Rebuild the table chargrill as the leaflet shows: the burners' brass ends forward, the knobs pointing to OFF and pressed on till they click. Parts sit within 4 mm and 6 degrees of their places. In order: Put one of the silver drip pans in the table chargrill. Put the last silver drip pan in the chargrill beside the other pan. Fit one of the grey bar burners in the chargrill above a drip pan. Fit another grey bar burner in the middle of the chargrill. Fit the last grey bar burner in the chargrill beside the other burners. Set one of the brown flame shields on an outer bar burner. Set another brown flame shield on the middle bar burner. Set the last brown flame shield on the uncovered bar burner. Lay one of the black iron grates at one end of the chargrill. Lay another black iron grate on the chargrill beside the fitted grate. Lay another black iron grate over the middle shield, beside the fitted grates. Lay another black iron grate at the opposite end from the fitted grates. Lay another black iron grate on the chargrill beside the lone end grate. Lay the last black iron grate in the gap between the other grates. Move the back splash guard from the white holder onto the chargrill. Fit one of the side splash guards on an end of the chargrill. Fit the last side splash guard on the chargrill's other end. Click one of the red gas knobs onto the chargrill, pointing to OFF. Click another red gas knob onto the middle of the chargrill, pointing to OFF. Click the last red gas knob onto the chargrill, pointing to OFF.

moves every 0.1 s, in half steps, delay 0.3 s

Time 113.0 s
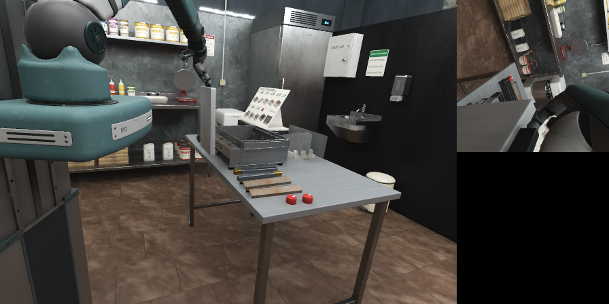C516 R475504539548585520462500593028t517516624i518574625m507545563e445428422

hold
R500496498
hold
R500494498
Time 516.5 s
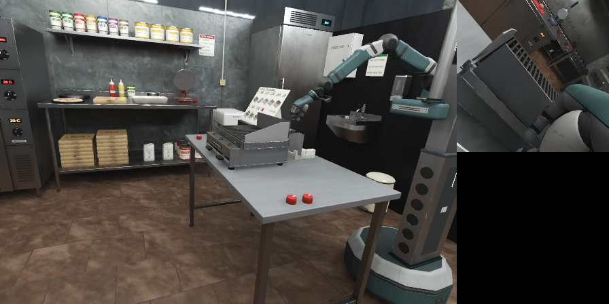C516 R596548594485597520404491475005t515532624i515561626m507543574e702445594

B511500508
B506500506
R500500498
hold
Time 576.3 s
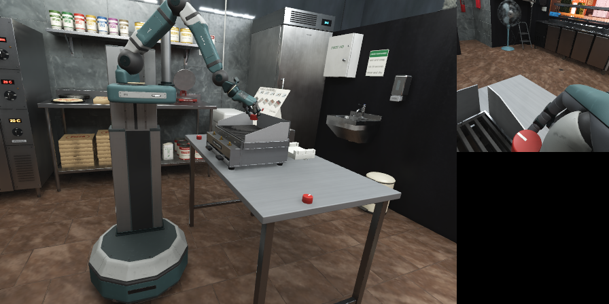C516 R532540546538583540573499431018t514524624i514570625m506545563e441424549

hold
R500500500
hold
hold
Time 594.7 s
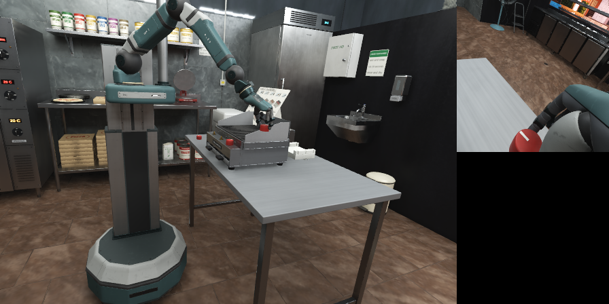C516 R537543502521595522573500431018t515524624i514570625m506545563e446433528

B430502475
B433502476
B435502477
B439501479
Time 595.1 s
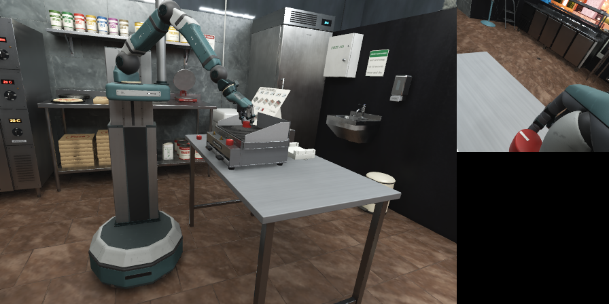C516 R520543519523595520567500426018t515524624i514570625m506545563e431433552

B442501481
R500500500 B446501481
B450501481
R500500500 B455501484
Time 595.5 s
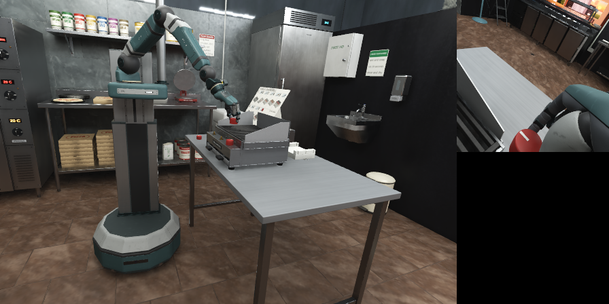C516 R507543535524595519562500421018t515524624i514570625m506545563e420433575

B460501486
B465501488
B471501490
B476500492
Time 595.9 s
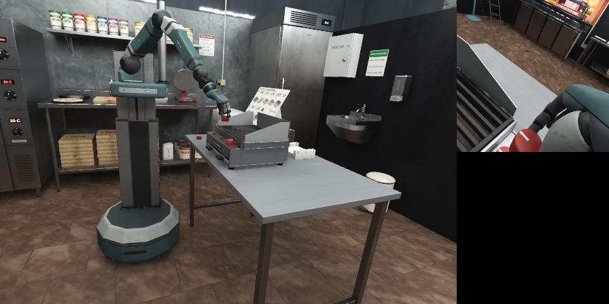C516 R497543548525595517557500418018t515524624i514570625m506545563e412433593

B481500495
B487500495
B494500496
R500500498
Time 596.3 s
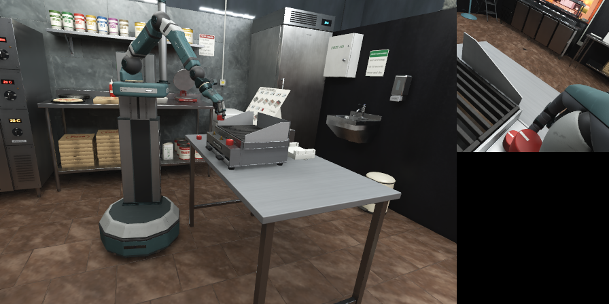C516 R492543556526595517555500417018t515524624i514570625m506545563e408433604

hold
hold
Rt501528490
hold
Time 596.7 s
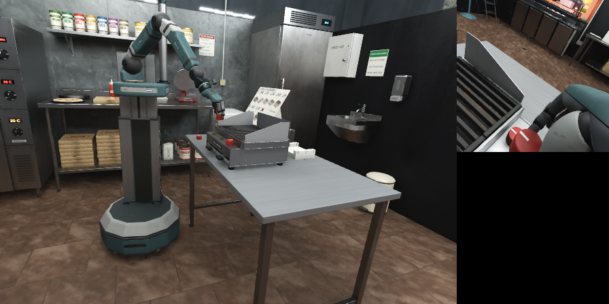C516 R491543557526595516555500416018t515524624i514570625m506545563e407433607

hold
hold
hold
R502514514498496500500
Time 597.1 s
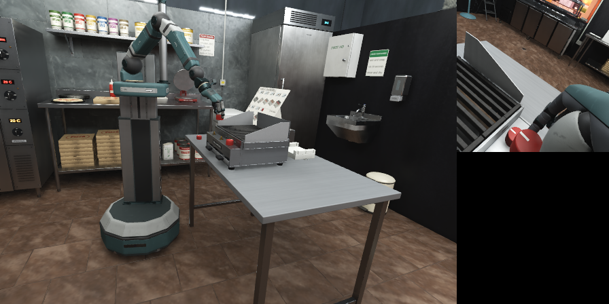C516 R491543557526595516555500416018t514525624i514570625m506545563e407433607

R505532531498492500500
R509548549498490500500
R510558557496488500500
R510562553496488500500
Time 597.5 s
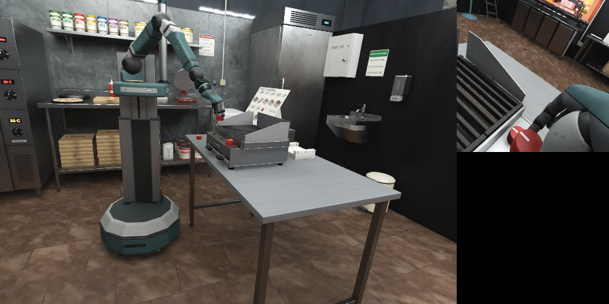C516 R491545559525595516556499417018t514525624i514570625m506545563e407433607

R507562543498490500500
R505550525498494498500
R503538510
R500520504
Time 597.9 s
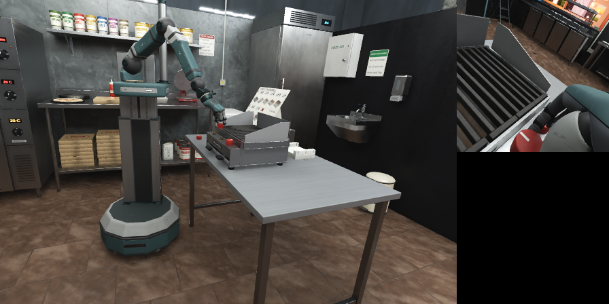C516 R493558570524596516563497422018t514525624i514570625m506545563e413439608

hold
hold
Rt504528491
R500500498
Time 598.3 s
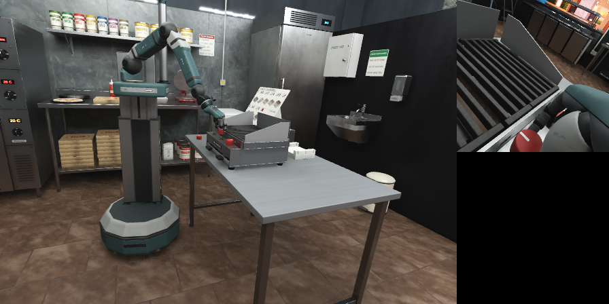C516 R494565572525596516564496423018t514525624i514570625m506545563e416444608

R500506498502502500500
R500512498502504498500
R500514498
R500514500
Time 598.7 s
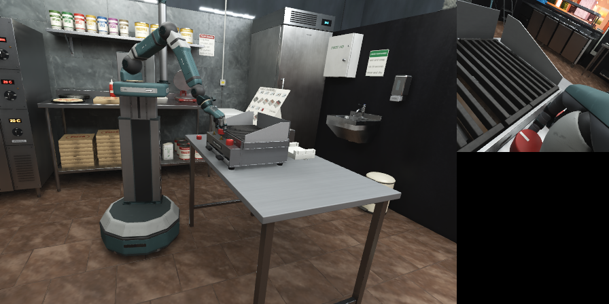C516 R494565572525596516564496423018t514525624i514570625m506545563e416444608

R500512500
R500510500
R500506500
hold
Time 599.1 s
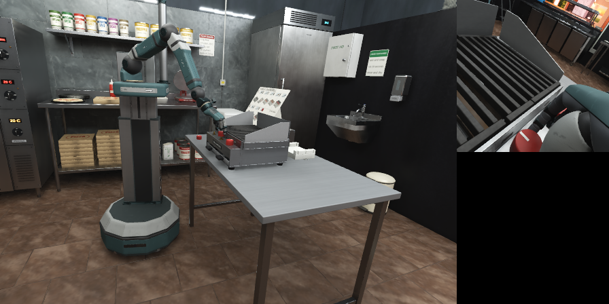C516 R494568572526595516563497422018t515525624i514570625m506545563e417446607

hold
R498510500
R498518500
R500518500
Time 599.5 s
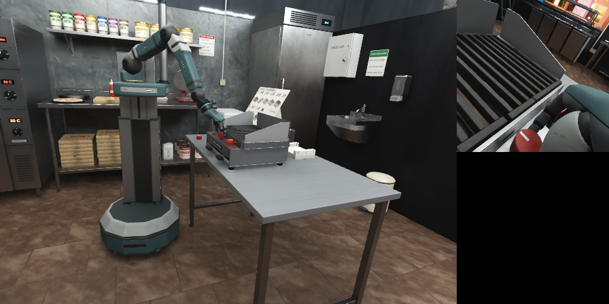C516 R494569572526595516563496422018t515525624i514570625m506545563e418447607

R500514500
R500516500
R500520500
R500526500
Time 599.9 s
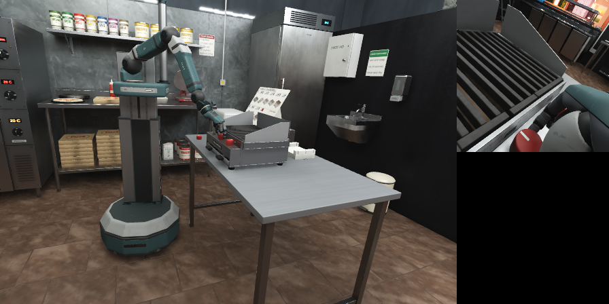C516 R494572572526595516563496422018t515524624i514570625m506545563e419449607

R498528500
hold
hold
R500510502502500502500
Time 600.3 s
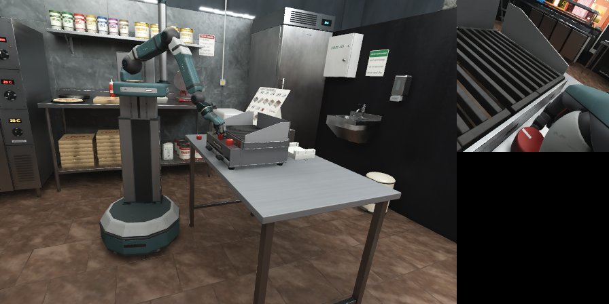C516 R494573572526595516563496422016t516525624i515568625m506545563e419451606

R500502502
R498496500
R498492500
R498490500t502525492i504476492
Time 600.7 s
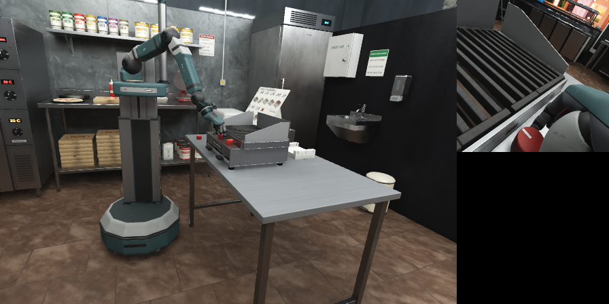C516 R494573572526595516563496422016t516525624i515568625m506545563e419451606

Rt502527491i504475491
Rt503528490i505473490
hold
R500492502
R500494502
R500496502t501521494i502479494
Rt500507499i500493499
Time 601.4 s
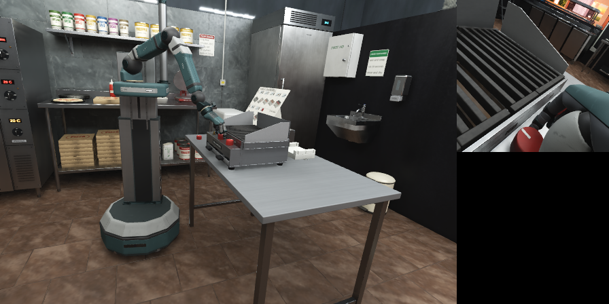C516 R494573571525595517563497422016t517525624i516569625m506545563e419450606

Rt500499500i500501500
R500498502t500497500i501503500
Rt500496500i501505500
hold
Ri500501500
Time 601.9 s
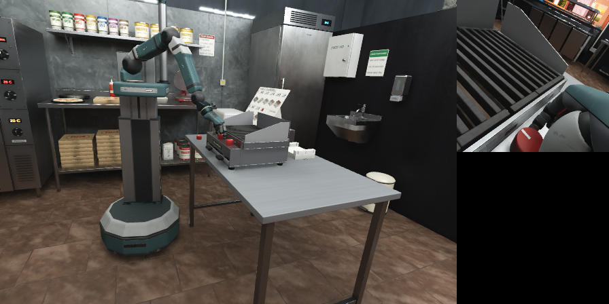C516 R494573571526595517563497422020t516523624i515571625m506545563e419450606

Rt500498500m500499505
Ri499500500m500499506
Rt499499500m500500506
Rm500500506
Ri500501500m500500505
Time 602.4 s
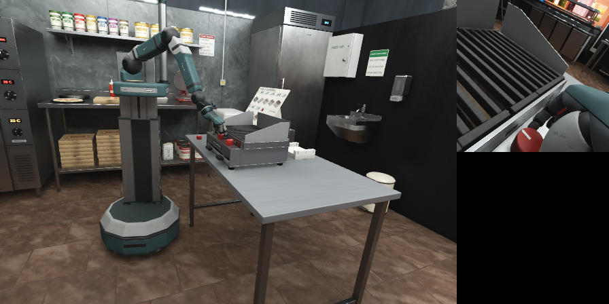C516 R494573572526595517563497422024t516519624i516574625m506544564e419450606

Rm500500504
R500496500
R500476500
R500454502
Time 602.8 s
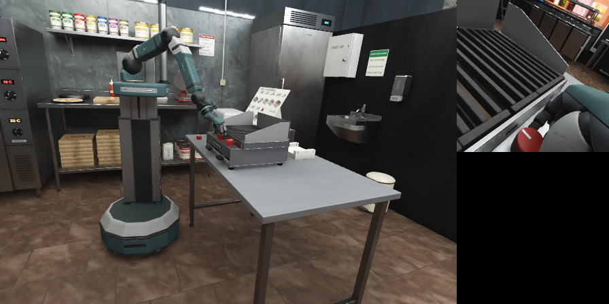C516 R494573572526595517563497422025t515518624i515574625m506543572e419450606

R499432510500498500500
R497424524500496500500t500499500i500501500
R498440556500490502500
R496462588500484502500
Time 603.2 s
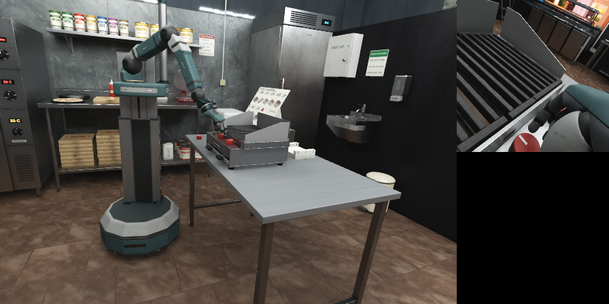C516 R494568572526595517563497422026t515518624i515575625m506544574e418446607

R495472604500482502500
R496472606500480502500t500499500i500501500
R496472606500480502500
R496472606500478504500t500498500i500501500
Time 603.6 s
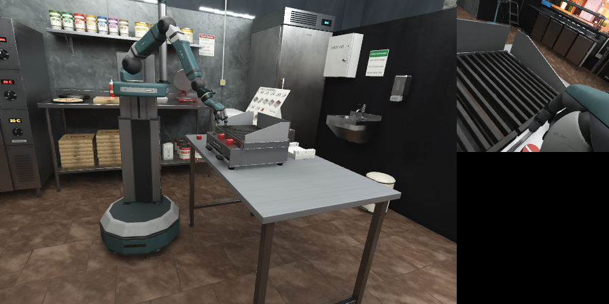C516 R493555583524595518568497427027t515518624i515576625m506544574e413435615

R496472606500478504500i500501500
R496474608500478502500i500501500
R492482608500478502500i500501500
R484492607500478502500
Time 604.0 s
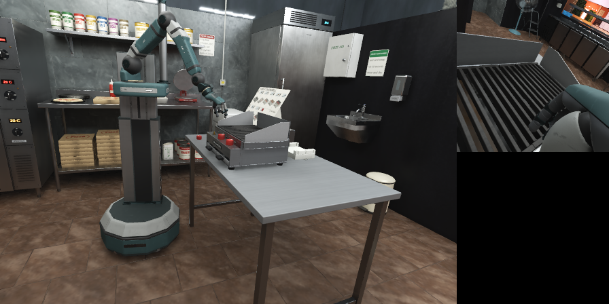C516 R491549605519596520578497438028t515517624i515577625m506544574e410427625

R473512600500480502500
R460536590500482502500
R451554581500482502500
R446562573500484502500
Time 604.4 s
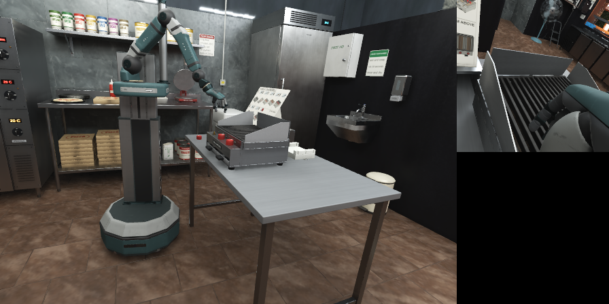C516 R489545627515596522587498451030t515516624i515578625m506544574e407422635

R444562570500484502500
R444562568500484502500
R444564568500482502500
R444564568500482500500
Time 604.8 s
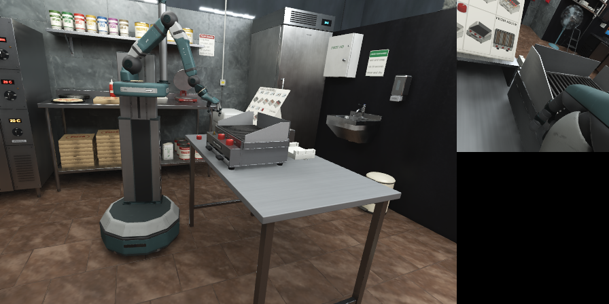C516 R479556644510597523593499463030t515516624i515578625m506544574e411425641

R444564568500480500500
R444562568500480502500
R449558563500482502500
R456550556500484500500
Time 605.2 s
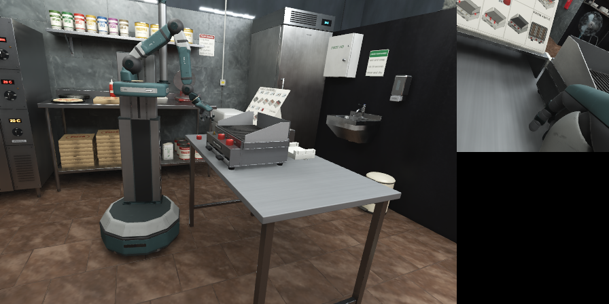C516 R466569658507597523597499476030t515516624i515578625m506544574e418433649

R465538542500486500500
R475526529500490500500
R488514517
R495504508
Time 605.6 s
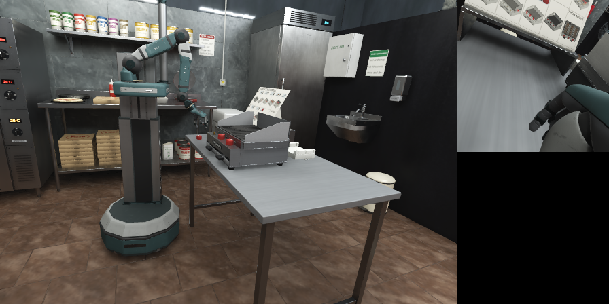C516 R456582670503597522599500489030t515516624i515578625m506544574e425443658

hold
hold
hold
B504500506
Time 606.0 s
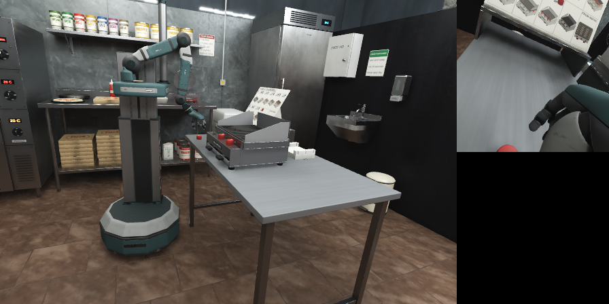C516 R452585674502597522600500493030t515516624i515578625m506544574e426447662

B511500516
B520500528
R500500498 B528501539
R500500500 B535502549
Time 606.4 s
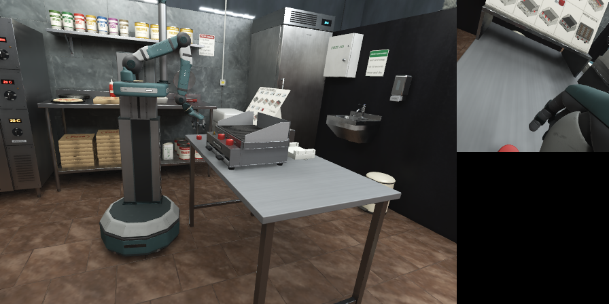C516 R452585675502597523600500495030t515516624i515578625m506544574e426447662

B541502557
B547503563
R500500500 B551503570
R500500500500498500500 B555504575
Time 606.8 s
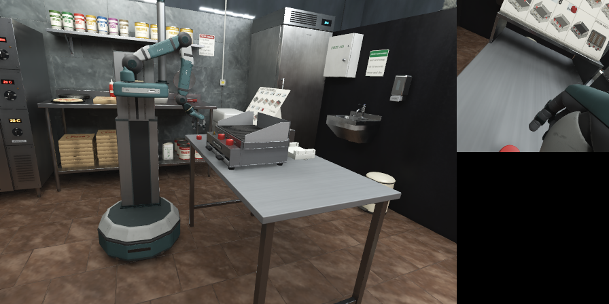C516 R452585675499597523600500507030t515516624i515578625m506544574e428447659

B557504578
B557504579
B556504576
B555504575
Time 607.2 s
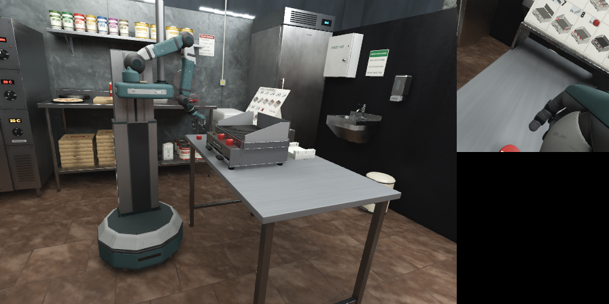C516 R452585675494597522596500529030t515516624i515578625m506544574e432447655

B552504571
B547503565
B542503557
B536502549
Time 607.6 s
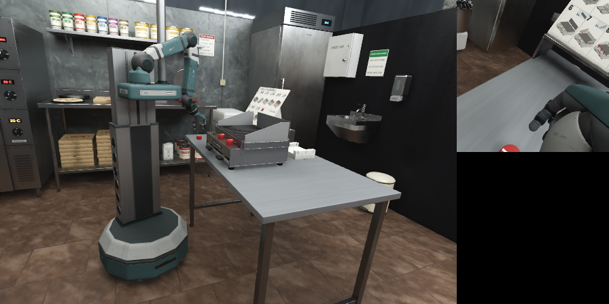C516 R453585675489597520586500550030t515516624i515578625m506544574e437447650

B530502539
R500500500 B522501529
R500500500 B514501518
hold
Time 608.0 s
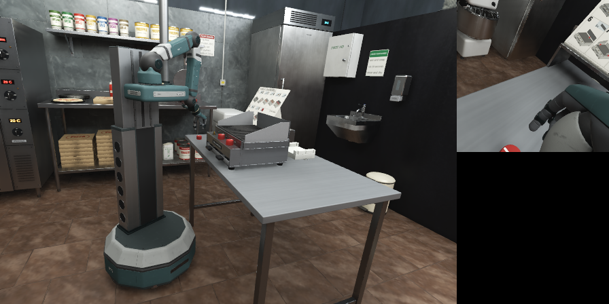C516 R453585675486597517577500564030t515516624i515578625m506544574e442447648

R500500500500500500500
hold
hold
hold
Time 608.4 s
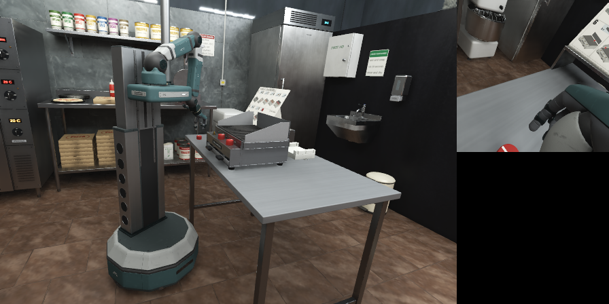C516 R454585675485597517574500567030t515516624i515578625m506544574e444447647

R498504504 B500500500
R495508508500500502500
R495506506
hold
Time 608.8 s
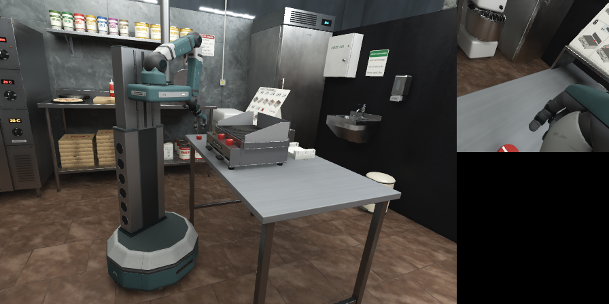C516 R453586675485597517574500567030t515516624i515578625m506544574e444447647

hold
R500518500
R502538502
R502548502
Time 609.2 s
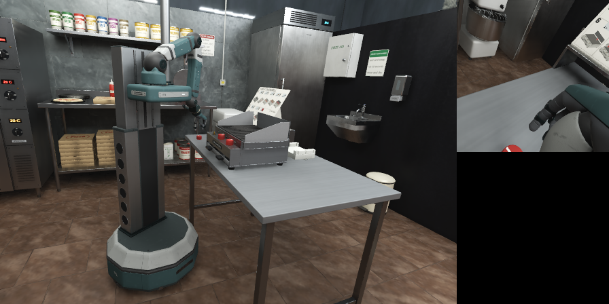C516 R453587676484597517574500567030t515516624i515578625m506544574e444448648

R500550500
R498542498
R500530498
R502516500
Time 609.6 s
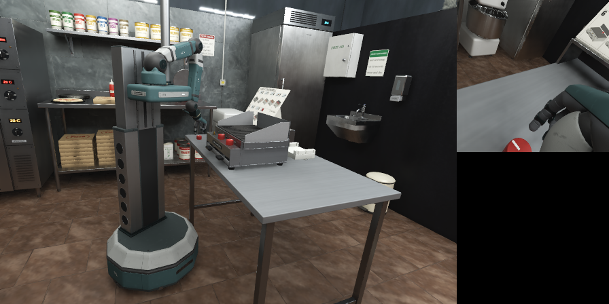C516 R453595676484597517574501567030t515516624i515578625m506544574e445455651

hold
hold
Rt500505500i500495500
hold
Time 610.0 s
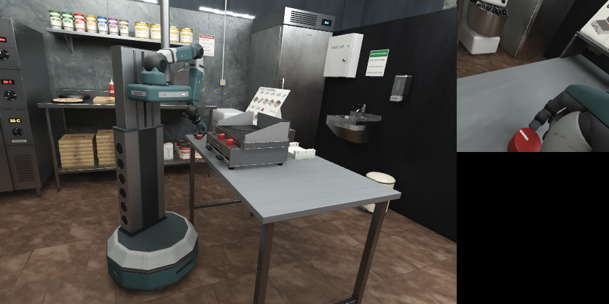C516 R453600676484597517574500567030t515516624i515578625m506544574e447462653

Rt500505500i500495500
Rt500505500i500495500
Rt500504500i500495500
Rt500500499i500499500
Rt500510498i501489498m500500499
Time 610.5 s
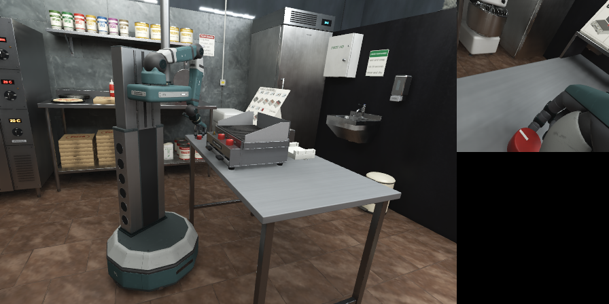C516 R453600676484597517574500567023t515520625i515573625m506544574e447462653

Rt502522494i503479494m500500497
Rt503530491i504471490
Ri504473490m500500497
Rt503529491i504472490m500500497
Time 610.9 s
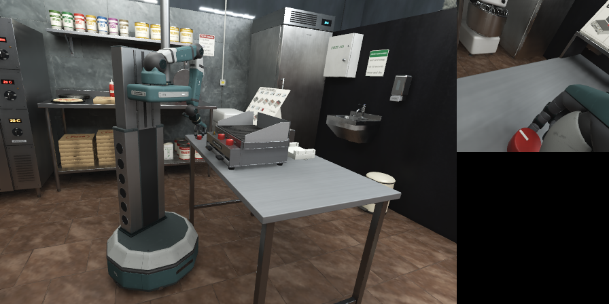C516 R453600676484597517574500567020t515522624i515570625m506544573e447462653

Rm500500497
Rt503529490m500500497
Rm500500497
hold
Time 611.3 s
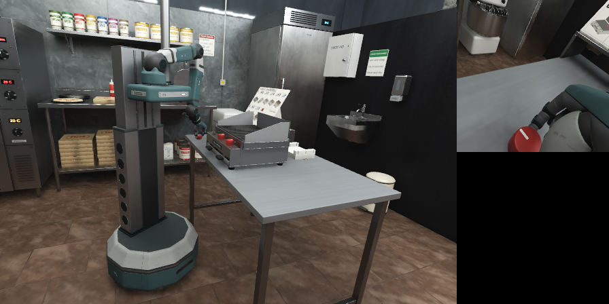C516 R453600676484597517574500567017t515524624i517568625m506544569e447462653

R498496500m500500497
R498478500
R502456500502502500500
R520442500502506500500t504530490m500501498
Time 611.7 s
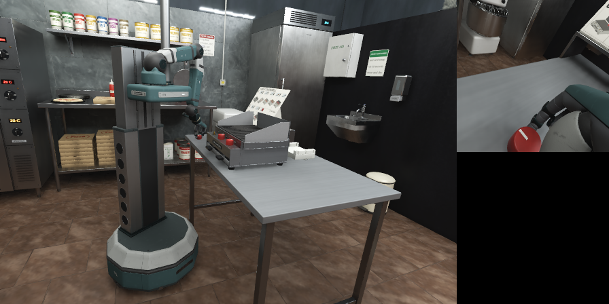C516 R453600676484597517574500567017t515524624i518569625m506544566e447462653

R540440498500510500500
R567456497498514500500
R589472496498518500500
R601478495500520500500
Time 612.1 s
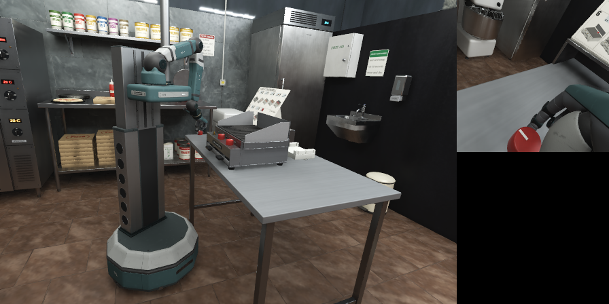C516 R456591676485597518576500565017t515524624i518569625m506544563e446454650

R605480495500520500500
R605480495500520500500t505530490
R603478493500518498500
R603478493500516498500
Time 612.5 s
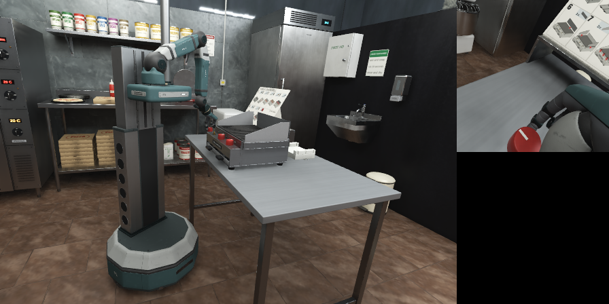C516 R475584676487597519584500554018t515524624i518569625m506545562e452447641

R601480493500514498500
R593482492500514500500
R583484493500512500500
R565488495500508498500
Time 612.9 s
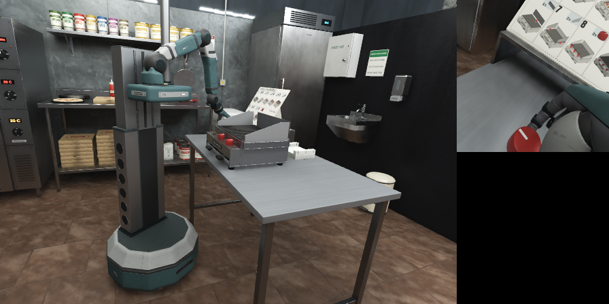C516 R497580676490597521590500543018t516524624i518568625m506545562e459445634

R545492495500504498500
R523494496
R508496497500502500500
hold
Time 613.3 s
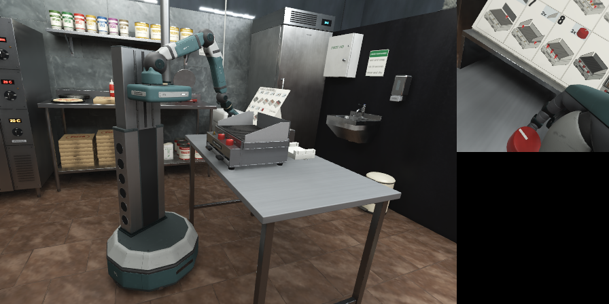C516 R512577675492597522593500536018t516524624i518568625m506545562e464446629

Rt505530490
R496500498
R483500488
R470500477
